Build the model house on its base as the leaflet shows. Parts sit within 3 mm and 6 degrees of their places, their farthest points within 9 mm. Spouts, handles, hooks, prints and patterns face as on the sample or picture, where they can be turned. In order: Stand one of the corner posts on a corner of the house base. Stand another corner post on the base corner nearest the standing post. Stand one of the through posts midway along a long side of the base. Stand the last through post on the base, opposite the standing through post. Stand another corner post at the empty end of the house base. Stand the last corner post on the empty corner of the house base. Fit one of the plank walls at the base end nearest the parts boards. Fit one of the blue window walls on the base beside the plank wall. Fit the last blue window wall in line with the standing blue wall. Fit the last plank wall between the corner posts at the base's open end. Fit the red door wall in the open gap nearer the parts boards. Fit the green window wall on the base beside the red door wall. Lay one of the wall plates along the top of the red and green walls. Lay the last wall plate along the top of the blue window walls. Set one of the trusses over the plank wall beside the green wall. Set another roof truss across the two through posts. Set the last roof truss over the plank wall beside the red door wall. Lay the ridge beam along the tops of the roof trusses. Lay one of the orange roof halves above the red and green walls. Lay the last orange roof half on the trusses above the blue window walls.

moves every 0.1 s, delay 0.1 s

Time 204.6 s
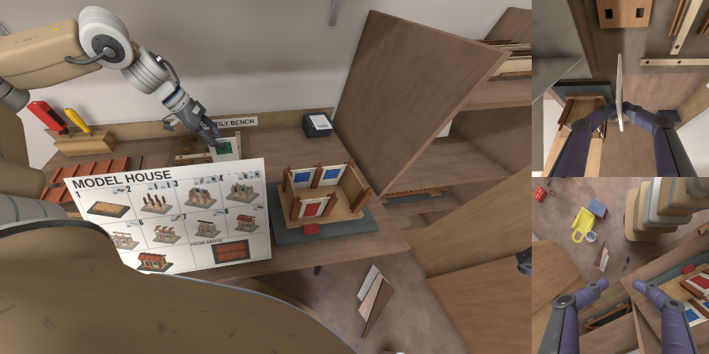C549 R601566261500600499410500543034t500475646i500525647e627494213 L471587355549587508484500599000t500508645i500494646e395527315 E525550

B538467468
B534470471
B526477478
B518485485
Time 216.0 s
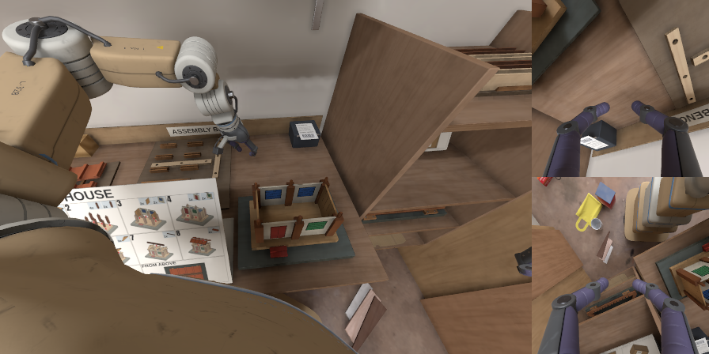C549 R600566261499600499410500543034t500475646i500525647e625494213 L486602363518593531412501547031t500525646i500477646e423524330 E525550

L477511516498488501500
L472514520497485501500
L469516522497483501500
L468516522498483502500
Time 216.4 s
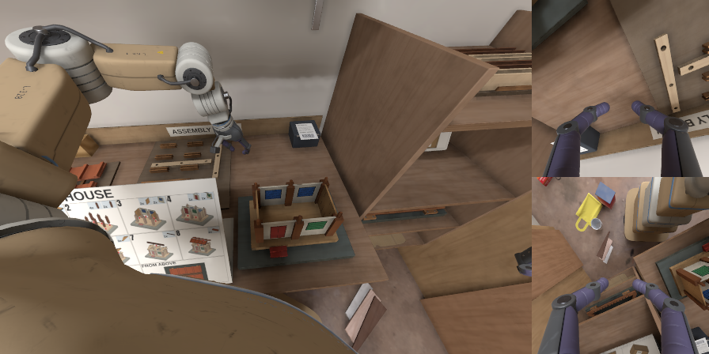C549 R600566261499600499410500543034t500475646i500525647e625494213 L478607370512594531405501533031t500525646i500477646e422527330 E525550

L468515522498483502500
L469515522498483501500
L471514521498484500500
L473513519498486500500
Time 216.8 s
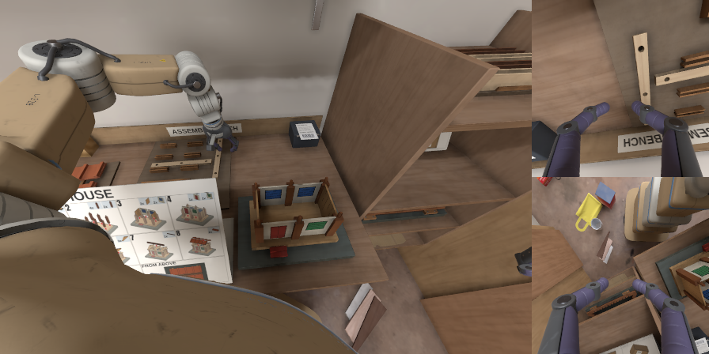C549 R600566261499600499410500543034t500475646i500525647e625494213 L464614380503596528400500508031t500525646i500477646e421532330 E525550

L476510517499490501500
L481508512499495501500
L489509507500498500500
L495511502e504504502
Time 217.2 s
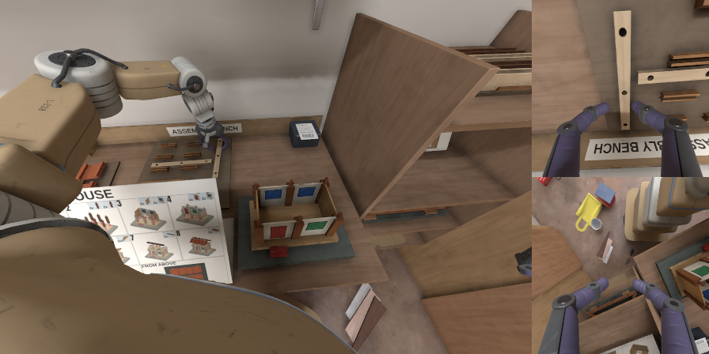C549 R600566261500600499410500543034t500475646i500525647e626494213 L454620387498597526400500493031t500525646i500477646e423535330 E525550

L498508500
hold
hold
hold
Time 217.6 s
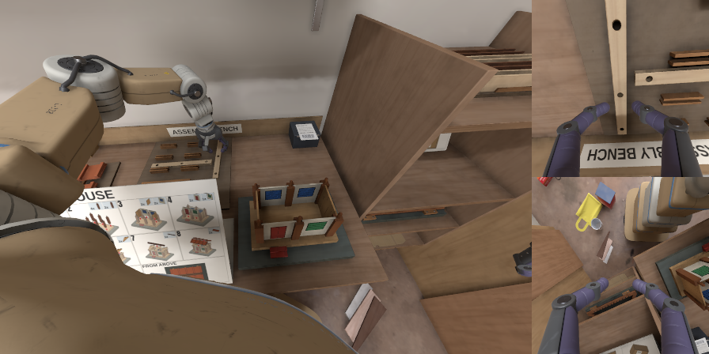C549 R600566261500600499410500543034t500475646i500525647e626494213 L453624389498597526400500492031t500525646i500477646e423536331 E525550

L500506498
L500515498
L500517498
L500514499
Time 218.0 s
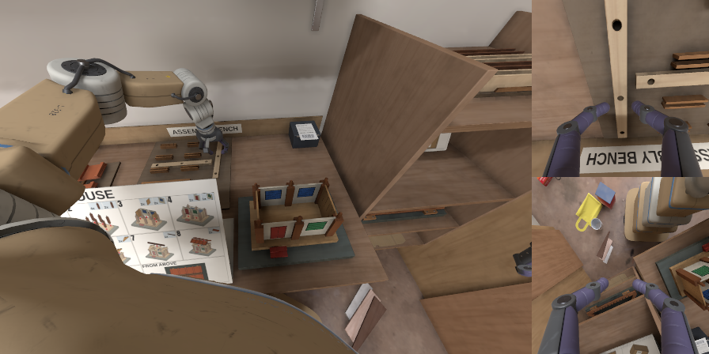C549 R600566261500600499410500543034t500475646i500525647e626494213 L453627388498597526400500492031t500525646i500477646e424538331 E525550

L500507498
hold
hold
hold
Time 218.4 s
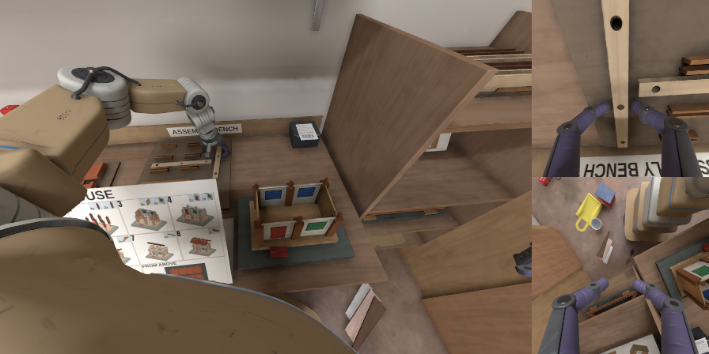C549 R600566261500600499410500543034t500475646i500525647e626494213 L453631388498597526400500492031t500525646i500477646e424541331 E525550

L500499499t500495500i500504500
hold
Lt500495500i500504500
Lt500495500i500504500
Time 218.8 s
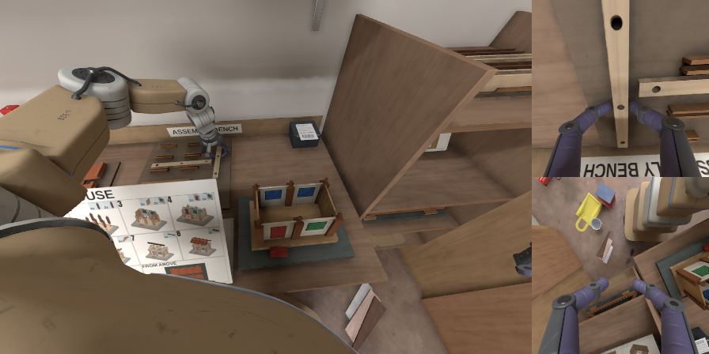C549 R600566261500600499410500543034t500475646i500525647e626494213 L453632388498597526400500492024t500520646i500480646e424541331 E525550

Lt500495500i500504500
Lt500495500i500504500
Lt500494497i500508497
Lt500484492i500524489
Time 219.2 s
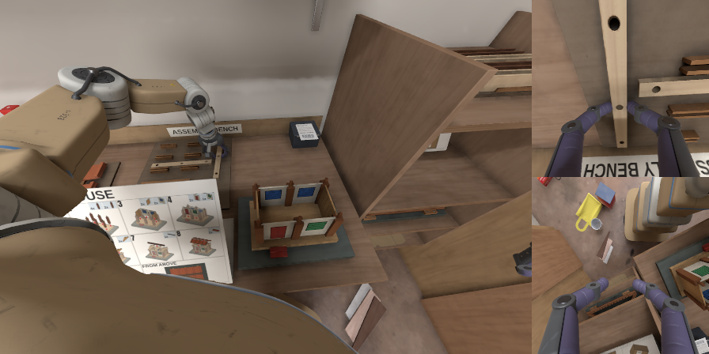C549 R600566261500600499410500543034t500475646i500525647e626494213 L453631388498597526400500492018t500517647i500481647e424541331 E525550

Lt500475487i500537479
Lt500474486i500539477
L500497498t500474486i500539477
L502491497
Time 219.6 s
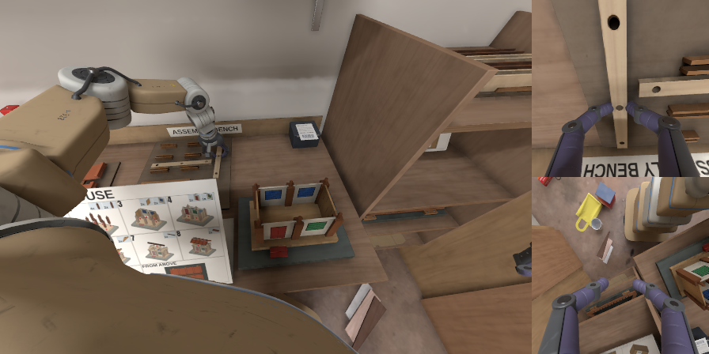C549 R600566261500600499410500543034t500475646i500525647e626494213 L453632388498597526400500492015t500515645i500483646e424541331 E525550

L505484494500501500500
L512480487500505500500
L518479480500510500500
L525477474500514500500
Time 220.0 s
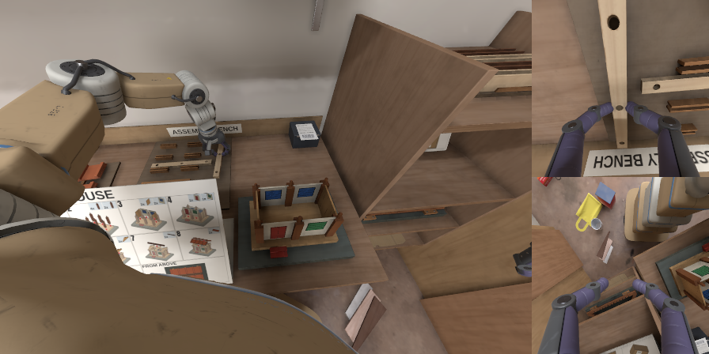C550 R600566260500600499410500543034t500475646i500525647e626494213 L456626385499597526400500497015t500515645i500483646e423538330 E525550

L529476471500517500500
L531474469500519500500
L530475469499519501500e505484500
L531474468499520501500e507482500
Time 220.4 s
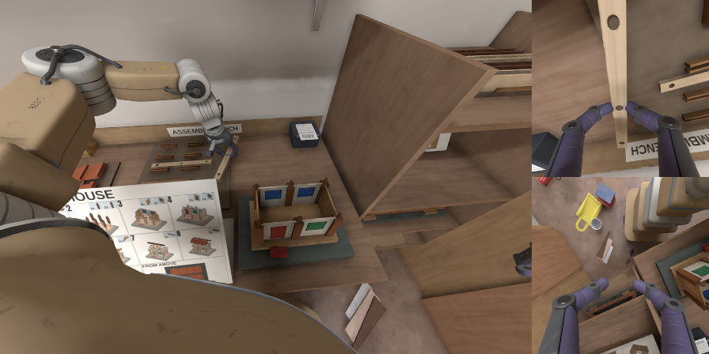C549 R600566261499600499410500543034t500475646i500525647e626494213 L468616373506596526402500522015t500515645i500483646e420533330 E525550

L531473468499520500500
L531473469499519500500e512481500
L531473469499519500500e515476499
L529473470499519500500e517475498
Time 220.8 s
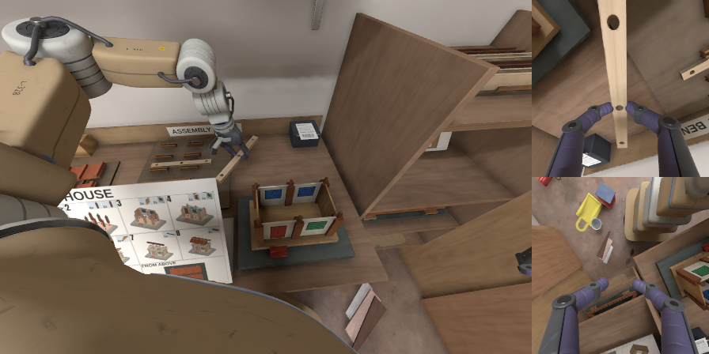C549 R600565261500600499410500543034t500475646i500525647e625493213 L482605360512597523413499548015t500515645i500483646e423524329 E525550

L530472469499520500500e517473496
L529474469499519500500e518477496
L529475469499519500500
L530476467500519500500
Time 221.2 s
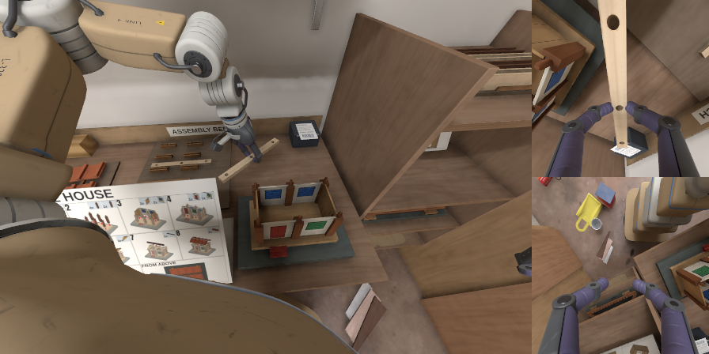C549 R600566261499600499410500543034t500475646i500525647e625494213 L494594348518597518430499571015t500515645i500483646e430514328 E525550

L528480465500519500500
L527484462499519500500
L525488461499519500500
L524493458499519500500
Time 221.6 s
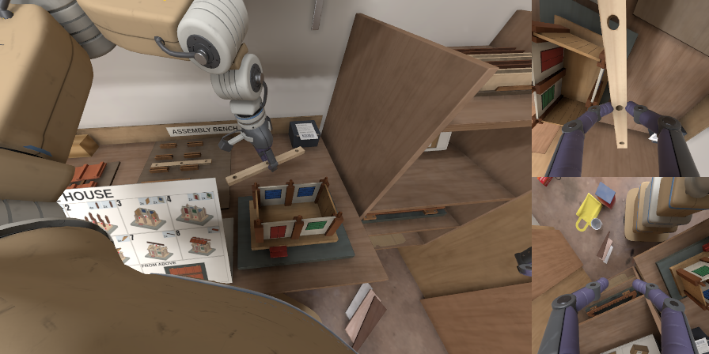C549 R600566261499600499410500543034t500475646i500525647e625494213 L507586333522597513452499588015t500515645i500483646e438508327 E525550

L522498457499519500500e523493496
L520503456500519499500
L517504459500517499500
L513503466499514500500
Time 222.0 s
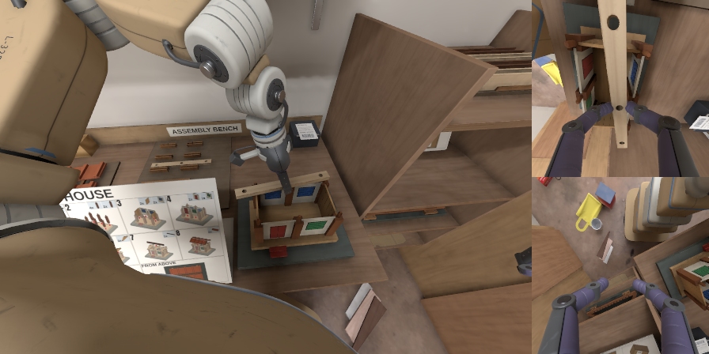C549 R600566261499600499410500543034t500475646i500525647e625494213 L516586315524597507478499598015t500515645i500483646e448505325 E525550

L509502477499510500500
L504501488
hold
hold
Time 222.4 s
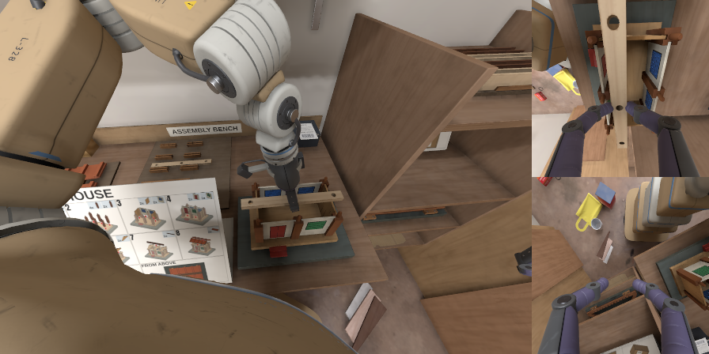C549 R600566261499600499410500543034t500475646i500525647e625494213 L520588306525597503490499599015t500515645i500483646e455505324 E525550

hold
L499499499500501500500
L500499498
L504500491
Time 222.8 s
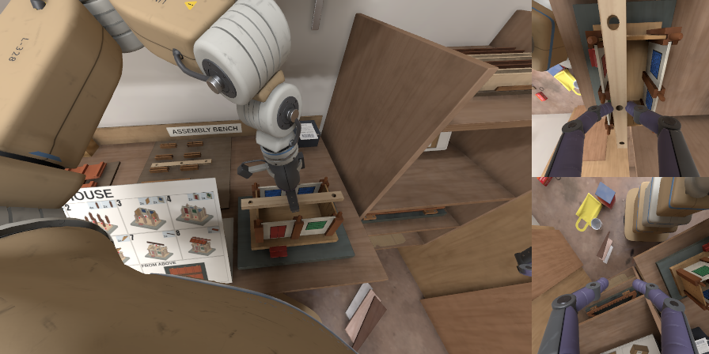C549 R600566261499600499410500543034t500475646i500525647e625494213 L520588306525597503491500600015t500515645i500483646e455505324 E525550

L508501483499500499500
L508504481499501499500
L507505485
L503503491
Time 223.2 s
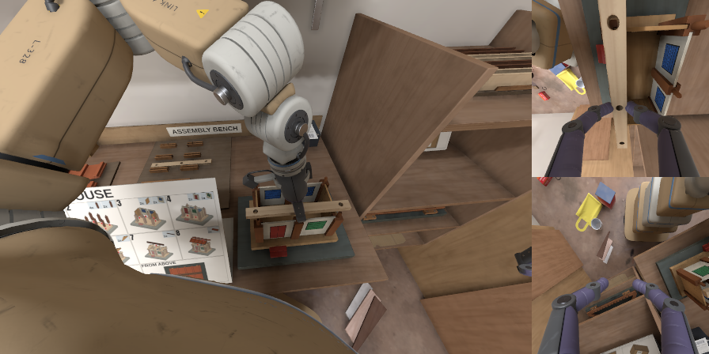C549 R600566261499600499410500543034t500475646i500525647e625494213 L523589300525597502491501600015t500515645i500483646e459505323 E525550

hold
L498499499
hold
hold
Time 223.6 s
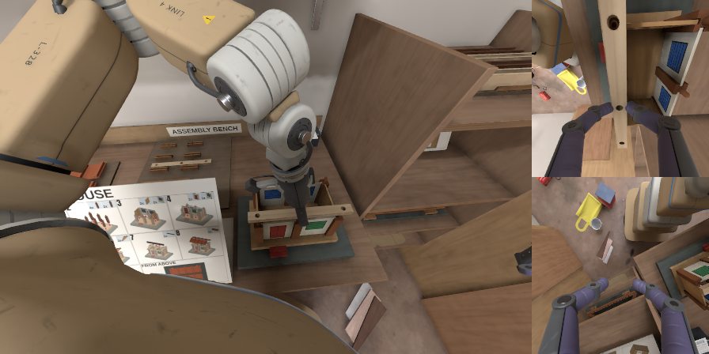C549 R600566261499600499410500543034t500475646i500525647e625494213 L524590299525597502491501600015t500515645i500483646e462506323 E525550

hold
L498499500
L497499500
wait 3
L500502499
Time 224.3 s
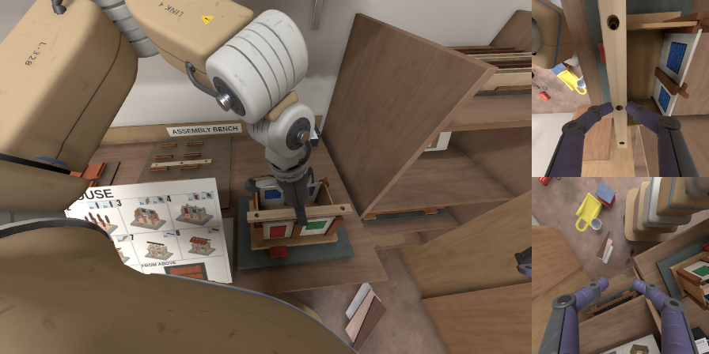C549 R600566261499600499410500543034t500475646i500525647e625494213 L524590299525597502491501600015t500515645i500483646e461506323 E525550

L500506499
L500507499
L499506499500500499500
L499507499
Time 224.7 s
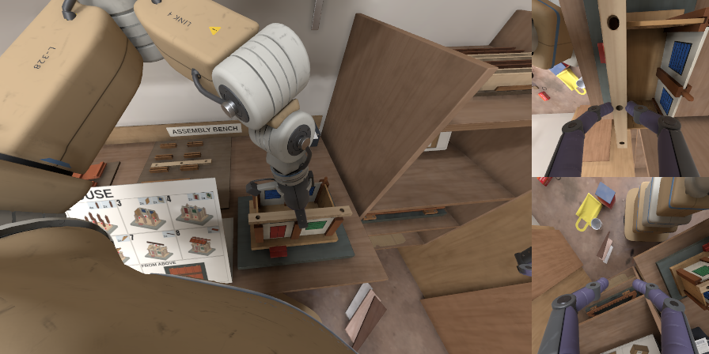C549 R600566261499600499410500543034t500475646i500525647e625494213 L524593299525597502491501600015t500515645i500483646e462508323 E525550

L498507499
L499507499
L499507499
L499506500
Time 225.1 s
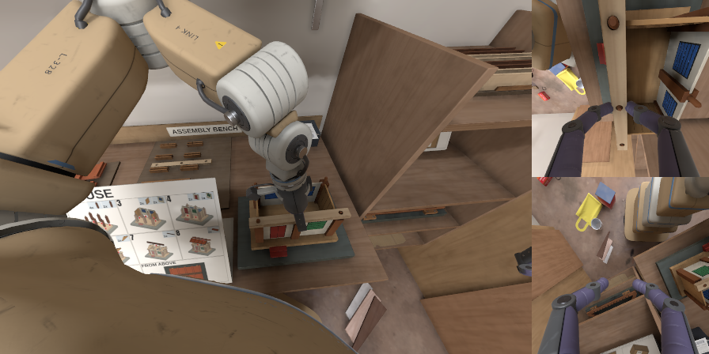C549 R600566261499600499410500543034t500475646i500525647e625494213 L524596299526597501491501600015t500515645i500483646e463510324 E525550

L498507500
L498507499
hold
hold
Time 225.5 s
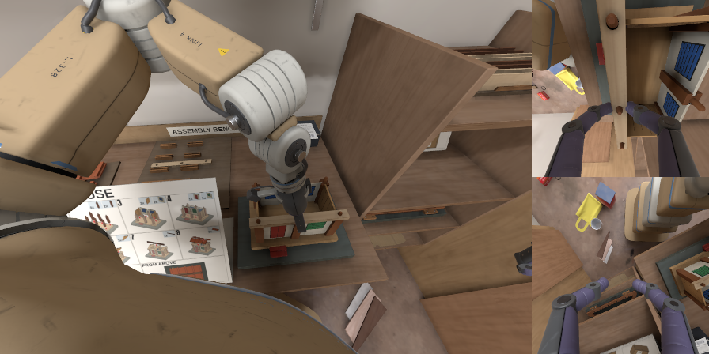C549 R600566261499600499410500543034t500475646i500525647e625494214 L524597299526596501491501600015t500515645i500483645e463511325 E525550

L499501500t500481491i500531484
L499499500t500493497i500511496
Lt500501500i500499500
L499498499t500503500i500497500
L498490499t500505500i500496500
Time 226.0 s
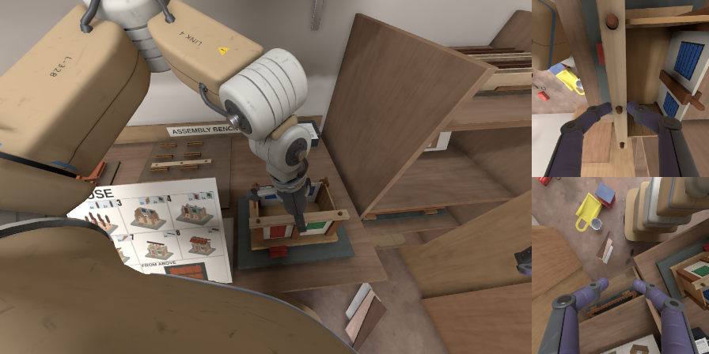C549 R600566261499600499410500543034t500475646i500525647e625494214 L524597299526597501491501600018t500516645i500481646e463511325 E525550

L498481500e494485496
L494478506t500503500
L488480514500500501500t500503500
L479484528500500502500t500503501i500499501
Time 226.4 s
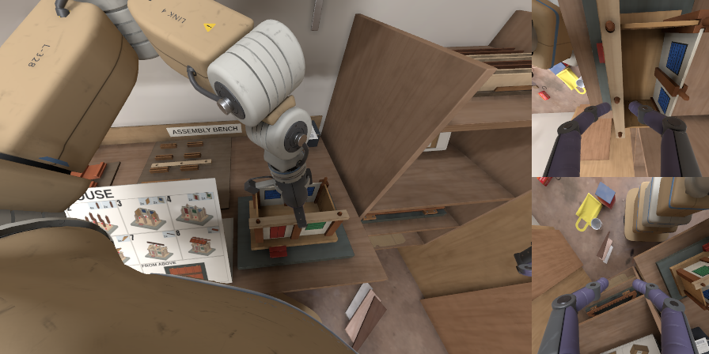C549 R600566261499600500410500543034t500475646i500525647e625494214 L523591301526597502491501600026t500521645i500478646e461507323 E525550

L473487539500500502500
L468490544499500503500
L466494544500500503500
L463498542500500503500
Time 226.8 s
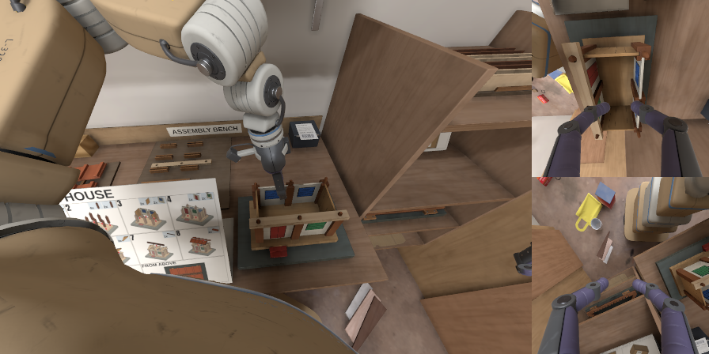C549 R600566261499600499410500543034t500475646i500525647e625494213 L512586317522597501491501600030t500524646i500477647e446506326 E525550

L461502539500500504500e469504500
L457506536500499504500e469505499
L454509532501499503500e469507498
L452513527501500503500
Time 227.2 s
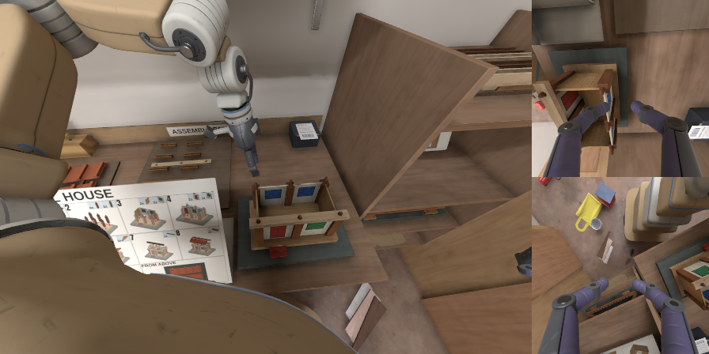C549 R600566261499600499410500543034t500475646i500525647e625494213 L495588333518598500491502600030t500524646i500477647e431508326 E525550

L452517523501500504500
L452519520500500504500
L451520519500500504500
L452519519501500503500
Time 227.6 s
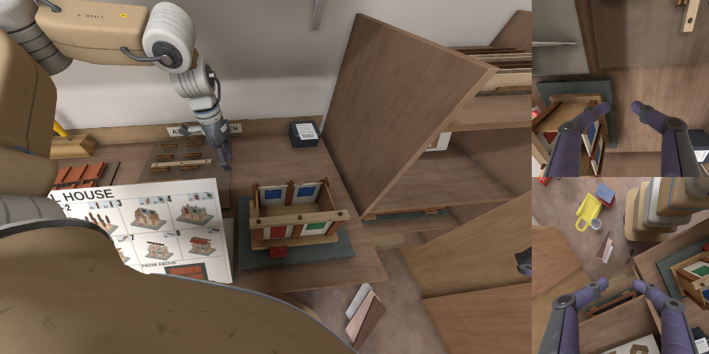C549 R600566261499600499410500543034t500475646i500525647e625494213 L474595344514599500491501600030t500524646i500477647e417513325 E525550

L452519521501499503500
L453519522500500504500
L452519523500500504500e488509496
L454517524501500503500e492507497
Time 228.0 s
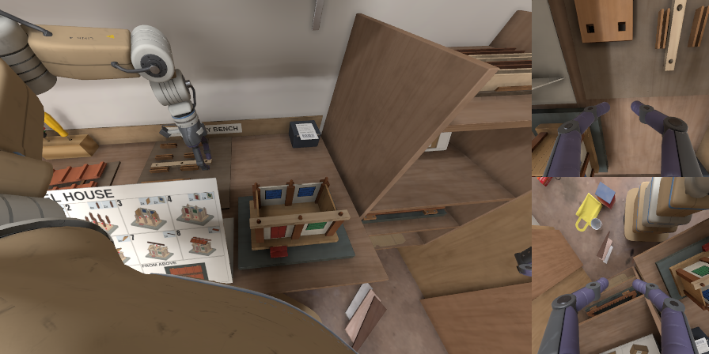C549 R600566261499600499410500543034t500475646i500525647e626494213 L454604353509600499491501600030t500524646i500477647e407520322 E525550

L454516526501500503500
L454516528501500504500
L455516529501500504500
L457515529501500504500
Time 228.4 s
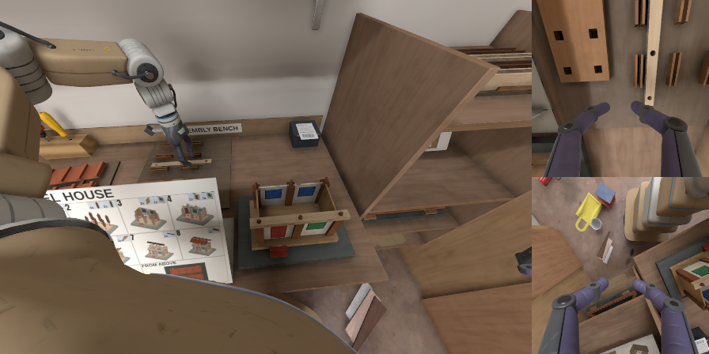C549 R600565261500600499410500543034t500475646i500525647e626493213 L434612365505600499491501600030t500524646i500477647e404523321 E525550

L457515528501500504500
L464514524501500503500e517519512
L471514519
L484515511
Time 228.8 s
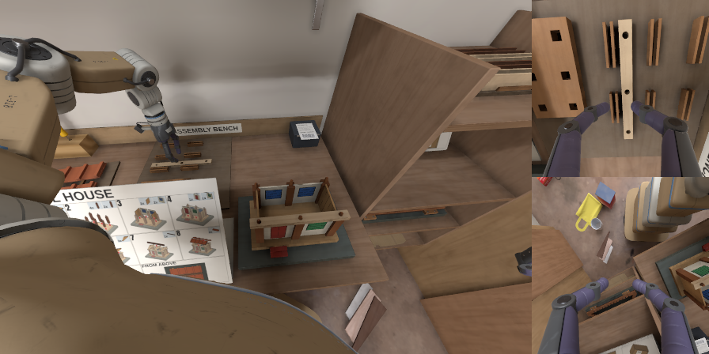C549 R600566261500600499410500543034t500475646i500525647e626494213 L417619376501600499490501600030t500524646i500477647e409529325 E525550

L494514505501500501500
L500508500
hold
hold
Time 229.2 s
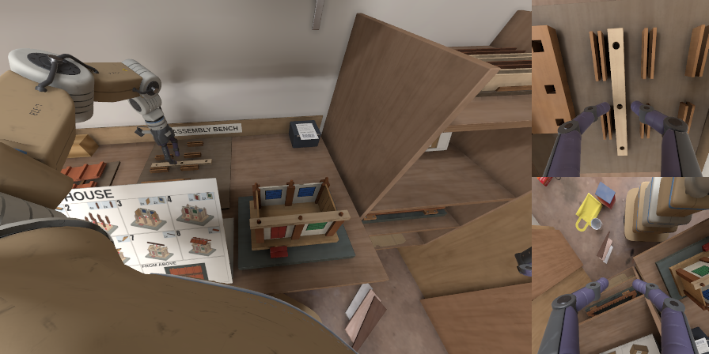C549 R600566261500600499410500543034t500475646i500525647e626494213 L413624378500600499491501600030t500524646i500477647e413534327 E525550

hold
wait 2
L502497498
L503497497
hold
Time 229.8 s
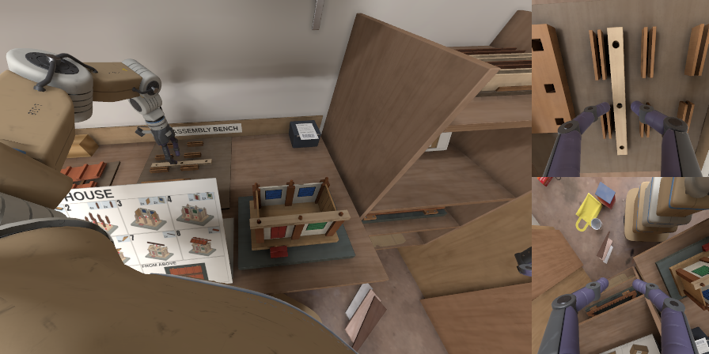C549 R600566261500600499410500543034t500475646i500525647e626494213 L414624378500600500490500600030t500524646i500477647e413534327 E525550

hold
L500500498
L500506498
L499513497501499500500
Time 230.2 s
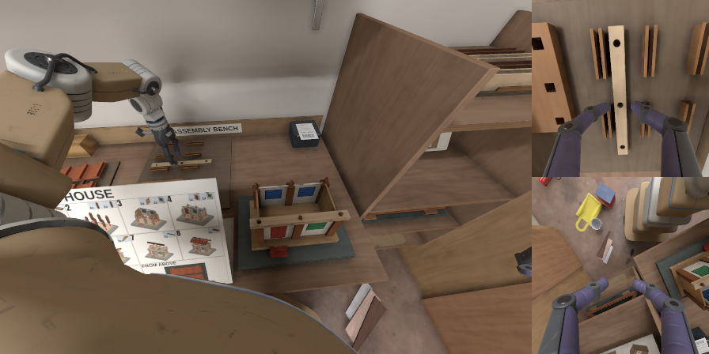C549 R600566261500600499410500543034t500475646i500525647e626494213 L414625378500600500490500600030t500524646i500477647e412534327 E525550

L499515497e501515500
L499513497e503515502
L500506498e504509502
hold
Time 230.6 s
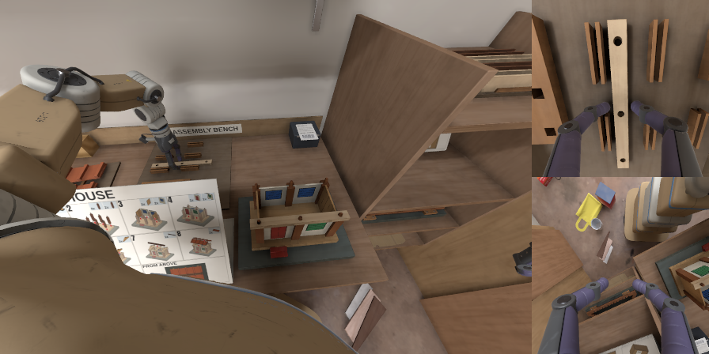C549 R600566261500600499410500543034t500475646i500525647e626494213 L414632378500600500489500599030t500524646i500477647e413539327 E525550

L501498498
hold
Lt500495500i500505500
hold
Lt500495500i500506500
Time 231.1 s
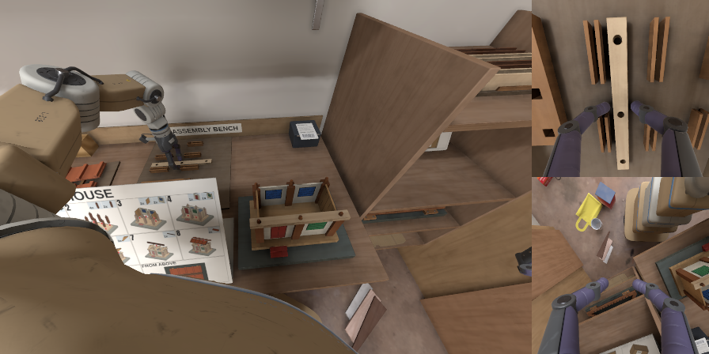C549 R600565261500600499410500543034t500475646i500525647e626493213 L414631378500600500490500599028t500523646i500478647e412539327 E525550

Lt500495500i500506500
Lt500495500i500506500
Lt500494498i500509497
Lt500484492i500525488
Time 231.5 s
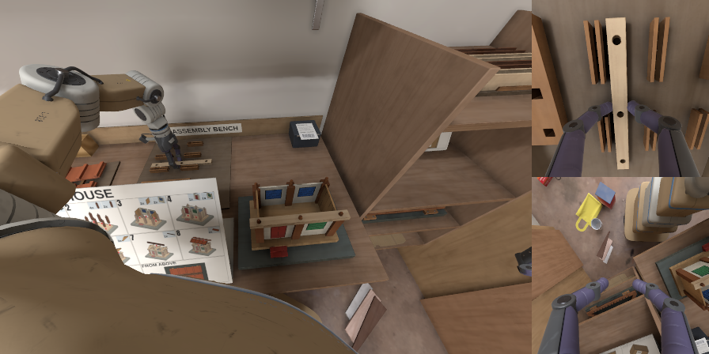C549 R600565261500600499410500543034t500475646i500525647e626493213 L414631378500600500490500599018t500518647i500482648e412539327 E525550

Lt500475486i500537477
L500496498t500473485i500539475
L501487498t500473485i500540475
L504477497t500473486
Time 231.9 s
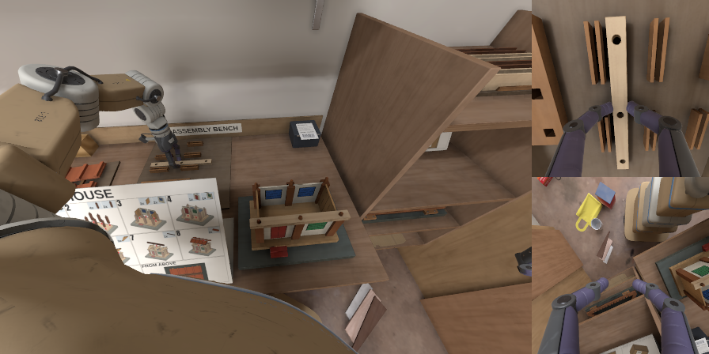C549 R600565261500600499410500543034t500475646i500525647e626493213 L414630377500600500490500599015t500516645i500484646e412539327 E525550

L515473493
L529475488
L541482484
L550489481
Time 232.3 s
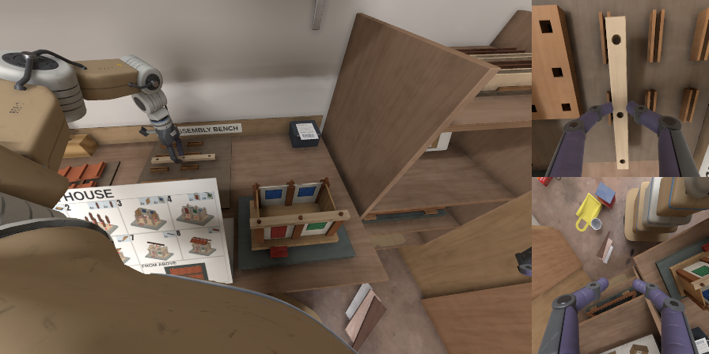C549 R600565261500600499410500543034t500475646i500525647e626494213 L422621375500600501489499599015t500516645i500484646e409533325 E525550

L553494480e513491505
L554496479e518491507
L553494478e521492508
L552492477e523491508
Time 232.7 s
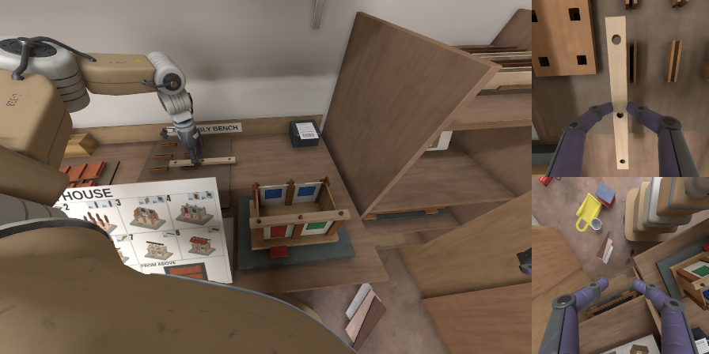C549 R600565261500600499410500543034t500475646i500525647e625493213 L444618367500600501490499599015t500516645i500484646e412529326 E525550

L552489476e527490508
L550486476e531487507
L549482475499501499500e532483505
L548480475e532483503
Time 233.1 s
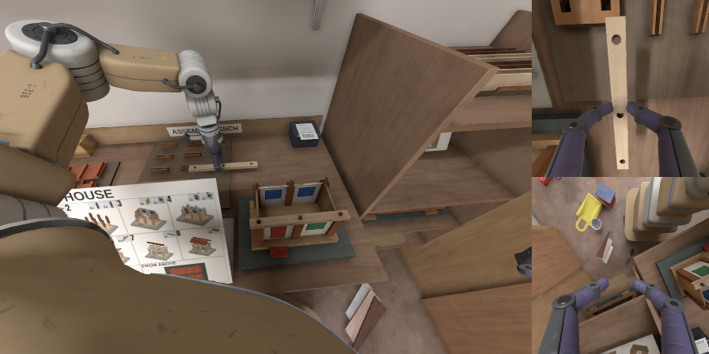C549 R600566261500600499410500543034t500475646i500525647e625494213 L466614358500600501490499599015t500516645i500484646e423525329 E525550

L547478476e535481501
L547476477e538481499
L546475477e538483497
L547474477e541480493
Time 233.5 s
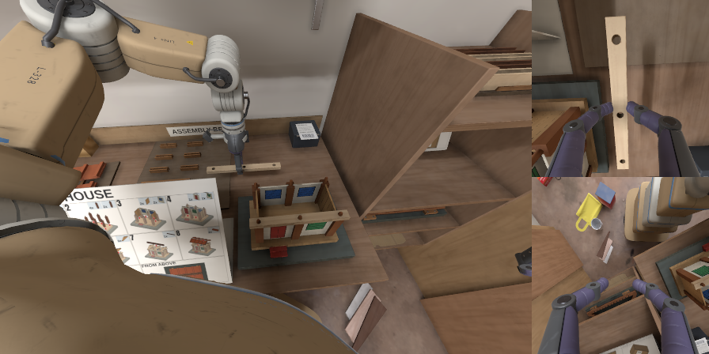C549 R600566261500600499410500543034t500475646i500525647e625493213 L486605348500600500490500600015t500516645i500484646e436517330 E525550

L546473478e541479490
L545473479e541482488
L544474479e541482484
L541476481e539484482
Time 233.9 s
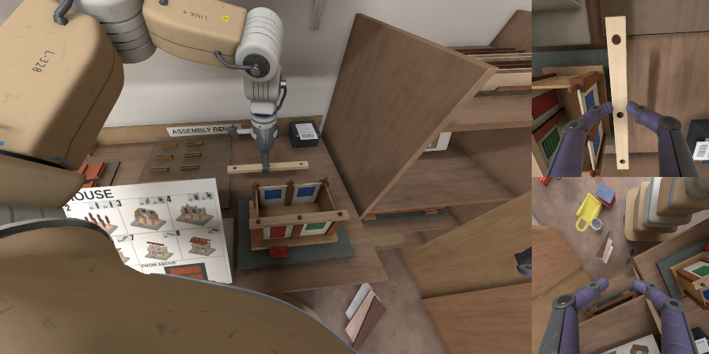C549 R600566261499600499410500543034t500475646i500525647e625494213 L506595339500600500490500600015t500516645i500484646e453509326 E525550

L532480485e531489484
L523485489
L511492494
hold
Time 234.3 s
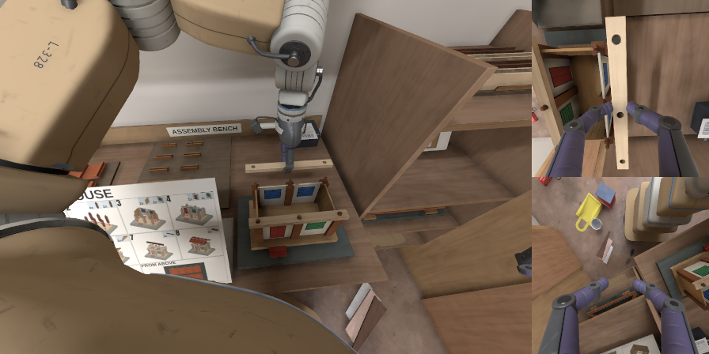C549 R600566261499600499410500543034t500475646i500525647e625494213 L518587334500600500491500600015t500516645i500484646e466503319 E525550

L498499499
hold
hold
hold
L497499500
